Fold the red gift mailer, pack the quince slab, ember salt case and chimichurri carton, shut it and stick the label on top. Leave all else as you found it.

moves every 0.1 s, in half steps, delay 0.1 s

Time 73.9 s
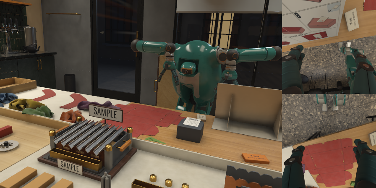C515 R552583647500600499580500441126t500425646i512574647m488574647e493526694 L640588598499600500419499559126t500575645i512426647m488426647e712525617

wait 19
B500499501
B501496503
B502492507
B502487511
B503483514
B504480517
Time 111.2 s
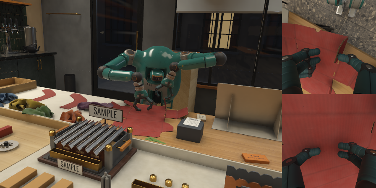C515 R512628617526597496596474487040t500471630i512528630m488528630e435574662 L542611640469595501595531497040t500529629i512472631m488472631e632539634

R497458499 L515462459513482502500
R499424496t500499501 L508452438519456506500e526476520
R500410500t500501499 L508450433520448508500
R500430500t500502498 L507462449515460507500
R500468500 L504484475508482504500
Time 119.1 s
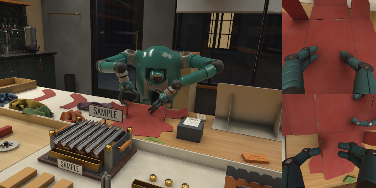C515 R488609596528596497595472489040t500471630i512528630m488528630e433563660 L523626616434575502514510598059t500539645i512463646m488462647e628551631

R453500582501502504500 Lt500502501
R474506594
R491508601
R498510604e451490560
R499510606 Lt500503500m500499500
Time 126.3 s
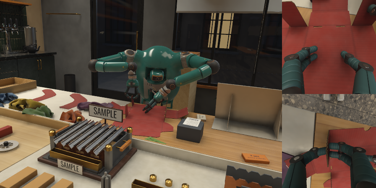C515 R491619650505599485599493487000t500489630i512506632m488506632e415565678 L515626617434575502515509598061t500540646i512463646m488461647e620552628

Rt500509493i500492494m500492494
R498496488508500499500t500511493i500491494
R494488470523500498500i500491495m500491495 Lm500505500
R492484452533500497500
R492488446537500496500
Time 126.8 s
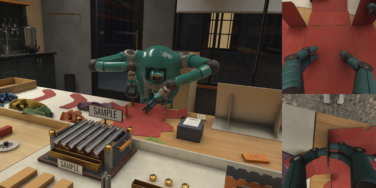C515 R490618647506600493599493486000t500490628i512505630m488505630e416564676 L514626617434575502514510598058t500538646i512463646m488462647e620552627

R492494446536500494500t500510494i500491495 L504522501
R493502445536500494500 L505522502t500503500
R493514443537502496500 Lt500504500
R492528446537502496500 Lt500506500
R492536454535500496500 Lt500507501
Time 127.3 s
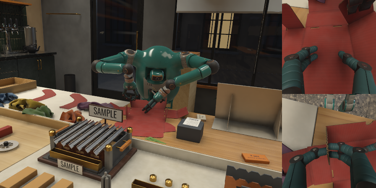C515 R488616635511596527599493484000t500490628i512505630m488505631e424565667 L514626617434575501514511598053t500533645i512463646m488462646e620552627

R494542464531500498500e551516465 Lt500508501
R496538478523500498500m500490493e539508473 Lt500508501
R497526492 Lt500509501m500502501
Lt500510501
Lm500501501
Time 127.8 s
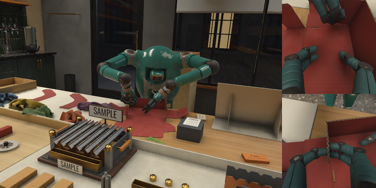C515 R488621627514586549598494483000t500490627i512506629m488505631e435567659 L514626616434575501513511599054t500535645i512463646m488464646e620552627

Rt500509496i500490496 L506524506t500511501
Lm500500501
Lt500512502m500499501
Rt500504498i500495498m500494496 Lt500513502
Rt500500499i500499500m500499500
Rt500499500i500501500m500502500 Lt500514501m500498500
R499512503t500497500i500503500m500503500 Lt500515501m500497500
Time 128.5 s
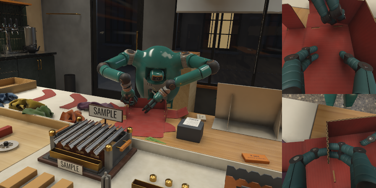C515 R488622627513587548598494483000t500490627i512506629m488505631e435567660 L514626616434575501514511598055t500536645i512463646m488464647e620552627

Rt500496500i500504500m500504500
R500502500502500499500t500491502i500510500m500511500 Lt500516501m500497500
Rt500492502i500511501m500512500 Lt500517501m500496501
Rt500495502m500509500
Lt500518501
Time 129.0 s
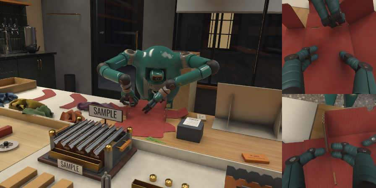C515 R487623628513586549598494483016t500481629i512515630m488515631e435568660 L514626616434575501514510599056t500536645i512463646m488464646e620552627

Lm500495500
Lt500518500
hold
R501488502496500501500
R500464506492500501500 L505524509t500517500
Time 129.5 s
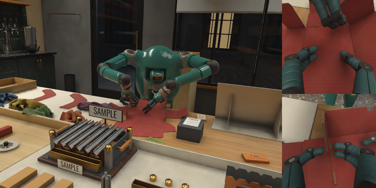C515 R487623628513586549598494483022t500480630i512519631m488519631e435568660 L514626616434575502513510599060t500539645i512463646m488460647e620552627

R499448498485500501500 Lt500510500
R498444484480500503500 Lt500499500i500503500m500503500
R498444469473500503500 Lt500492500i500506500m500507500
R495446461470500504500 Lt500490499i500508499m500510499
R493458450473500503500 Lt500493500i500504500
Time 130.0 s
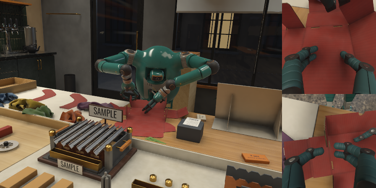C515 R487610625512593534598494484022t500480630i512519631m488519631e430561661 L514627616434575502514510599059t500537645i512465646m488458646e620552627

R489480434480500503500 Lt500497500i500499500m500509500
R489502421488500502500e529486479 Lt500499500m500506500
R488514411492500501500 Lt500501500i500496500m500504500
R485522408
R485526408496500501500 Lt500501501m500502501
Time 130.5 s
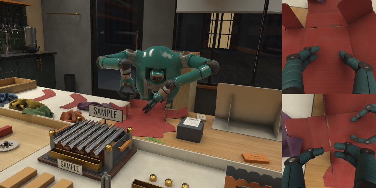C515 R485606607510598518599493485022t500480630i512519631m488519631e436556657 L514627617434575502514510598054t500535644i512467646m488461646e620552627

R488520428 Lt500502501i500498500
R494510466
hold
R499502498 Li500498501
hold
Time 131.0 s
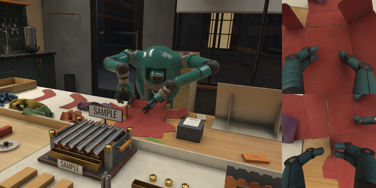C515 R482609593509598517599493485022t500480630i512519631m488519631e447556651 L514627617434575502514510598056t500536645i512464646m488462646e620552627

Lt500502501
Lm500501501
hold
R501504497
R501504496
hold
R499500498
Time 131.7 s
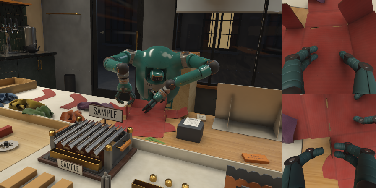C515 R482609592509598517599493485022t500480630i512519631m488519631e447556651 L514626617434575501514510598057t500536645i512462647m488462646e620552627

hold
R499504498t500506500i500496500m500496500
R501520491500496500500t500507500i500495500m500495500
R503538484500494500500i500495500m500495500
R503546480500492500500t500504500i500495500m500495500
R503542480500492500500i500495500m500495500
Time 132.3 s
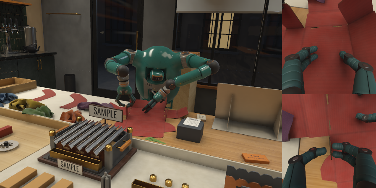C515 R483614590509598517599493488011t500486630i512514631m488514631e450558651 L514626617434575501514510598057t500536645i512462647m488462646e620552627

R502526489t500502500i500495500m500495500
R501510496t500503500i500495500m500495500
Rt500504500i500495500m500495500
R499502498t500504500i500495500m500495500
Rt500500499i500500499m500499499
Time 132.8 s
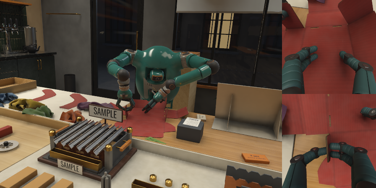C515 R483619588509598517599493490000t500490630i512507631m488508631e454560649 L514626617434575501514510598057t500536645i512462647m488462646e620552627

Rt500503496i500497497m500497497
Rt500508494i500494496m500494495
R500500500498500501500t500511492i500492495m500491494
R502492516492500501500t500510494m500492495
R502484535485500501500i500492496m500491495
R500486549484500502500e416494538
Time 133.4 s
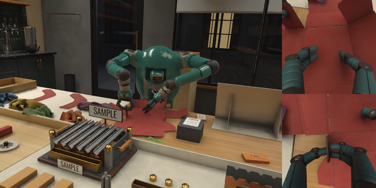C515 R484618590508599514599493491000t500491629i512507630m488507630e450560651 L514626617434575502514510598057t500536645i512462647m488462646e620552627

R501492552484500502500e425494539
R506500553484500502500i500491495m500492496e434500540
R507510555484500502500e443504537
R507522555484500502500
R505534551485500501500
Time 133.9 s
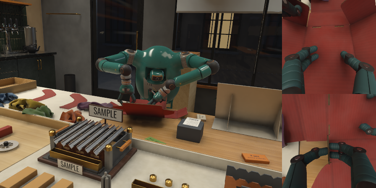C515 R484616601506600496599493492000t500491629i512506631m488506629e431560661 L514626617434575502515510598059t500539645i512462647m488464646e620552627

R505544545485500501500
R502548537485500501500
R502538523
R501522508499500498500i500491493m500492497
R498512501502500499500
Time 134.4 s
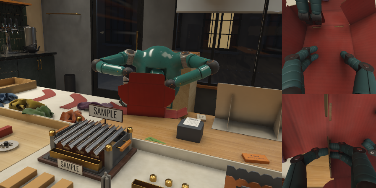C515 R485623611505598481600493493000t500492628i512507631m488507629e423563668 L514626617434575502515510598058t500539645i512462647m488464647e620552627

hold
L509520495
L513498495
L521472493502498499500
L534442488502498506500m500499500
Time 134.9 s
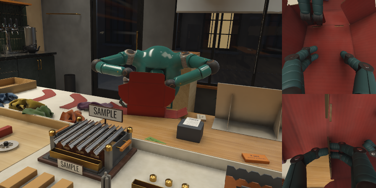C515 R485623611505598481600493493000t500492627i512507631m488507629e422563668 L515626617435576502515510598058t500538645i512462647m488463647e621552628

Rt500508496i500490492 L550430487503498509500t500501500
L562434495505498513500
L568442506504498518500m500499500
L572446517505498520500e585488561
L574448523507496519500
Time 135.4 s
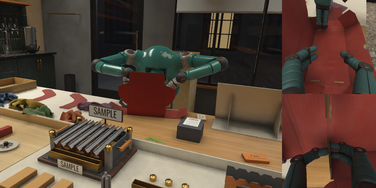C515 R485623611505598481600493493000t500492627i512507630m488507629e422563668 L529609616427569503511508599059t500539645i512462647m488463647e639547637

L572448524507496519500
L567454523507498519500
L543470513
L514490504502500506500
Rt500508497i500489492
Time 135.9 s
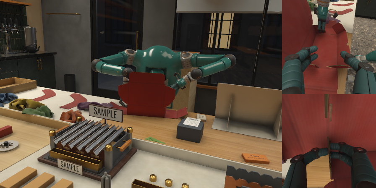C515 R485623611505598481600493493000t500492627i512507630m488507629e423563668 L546596621417556503507506600060t500539645i512462647m488462647e657543655

hold
hold
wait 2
L499504498
hold
hold
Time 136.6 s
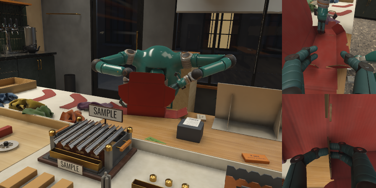C515 R485623611505598481600493493000t500492628i512507630m488507629e423563668 L546596622417555503508505600060t500539645i512462647m488462647e658544655

hold
Lt500504500i500496500m500496500
Lt500520500i500480500m500480500
Rt500507498i500488491 Lt500542494i500457494m500457494
Lt500551485i500453490m500453490
Lt500542482i500460485m500459485
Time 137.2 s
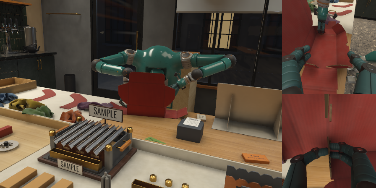C515 R485623611505598481600493493000t500491628i512506630m488507629e423563668 L546596622417555503508505600117t500568644i512434646m488433646e658544655

Lt500524485i500475486m500475486
Lt500511491i500484489m500485489
Lt500507494
Lm500496497
Lt500503497
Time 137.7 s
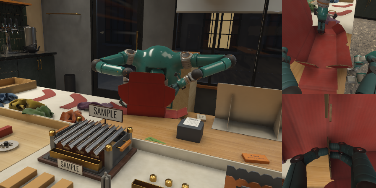C515 R485623611505598481600493493000t500491628i512506630m488507629e423563668 L546596622417555503508505600126t500600627i512398629m488400630e658544655

Rt500512494i500485488m500489496 L508510493496502506500
Rt500513493i500485487m500488495 L527526480488504515500
R500512500 L542538468485504522500
Ri500484487 L545542465481504526500
L532548472483504523500
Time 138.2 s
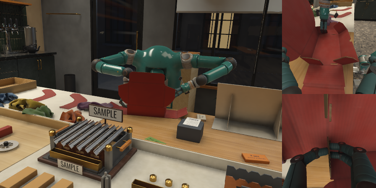C515 R485623611505598481600493493000t500491628i512506630m488506629e423563668 L552602617411545501509515599126t500602626i512398629m488398628e660550658

R497514499 L510560480488502515500e501582510
L489572487494502508500e490594501
R497514499 L478580491e478598499
L478562491e479574501
L488530496e490534501
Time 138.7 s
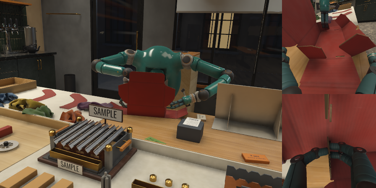C515 R485623611505598481600493493000t500491628i512506630m488506629e422563668 L552620613407536501509523597126t500602626i512398629m488398628e659572661

L496508499
hold
L499500498
hold
L499502498
R498516501 L493508498
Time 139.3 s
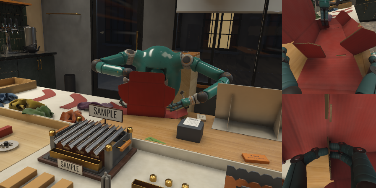C515 R485624611505598481600493493000t500491628i512506630m488506629e423563668 L551622613407536500509523597126t500602626i512398629m488398628e658577661

R499520503 L486512496e490518497
R499522503i500484486m500489495 L482514498e489524498
R499520503 L482514498e489522498
R498518501 L489510498e493514498
L497504497
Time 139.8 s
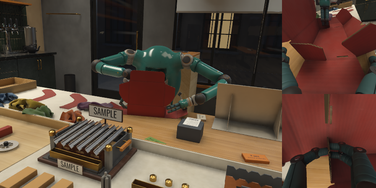C515 R485625612505598481600493493000t500491628i512506630m488506629e422564669 L548625613407536500509523597126t500602626i512398629m488398628e656581660

hold
hold
L490500501
L482502504
L478502504
L481500500
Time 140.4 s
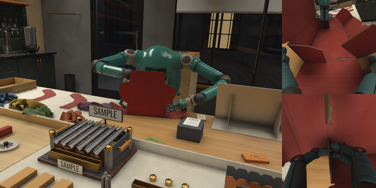C515 R485625612505598481600493493000t500491628i512506630m488506629e422564669 L546625613407536500509522597126t500602626i512398629m488398628e655582659

L487500500
hold
hold
Li500501501
L499500498t500495504m500505503
Lt500488511m500514509
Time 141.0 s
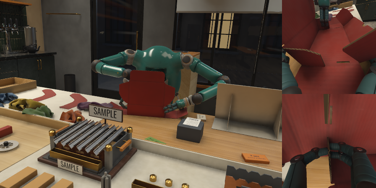C515 R485625612505598481600493493000t500491628i512506630m488506629e422564669 L543625613407536500509523597126t500602625i512397628m488398629e654583658

Lt500499501
Lt500502498i500501501m500512508
Lt500497502i500503502m500499499
Lt500491506i500504503m500499499
Lt500490507i500504503
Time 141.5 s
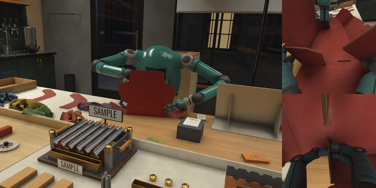C515 R485625612505598481600493493000t500491628i512506630m488506629e422564669 L543625613407536500509523597126t500599629i512399629m488406634e654582658

Ri500484485 Lt500493505m500501501
Lm500502502
Lt500496503i500504504m500503502
Li500505504
Lm500502501
hold
